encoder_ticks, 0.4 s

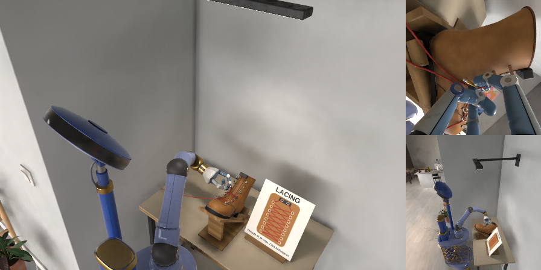R joints -28 39 0 88 -60 97 134, 532 12 992, 6 -94 -33, 1 -33 94, 14, tips 0 26 97, 8 4 135, -9 4 133. Torso joints 441. Base. Camera -517 -618 2174, 65 50 -57, 62 -79 2
1726,2493,2052,3046,1368,3155,3569,14,0,26,97,8,4,135,-9,4,133,441,0,0,2048

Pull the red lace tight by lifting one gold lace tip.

1737,2467,2064,3038,1397,3143,3550,0,0,26,97,5,4,133,-5,3,131,441,0,0,2048
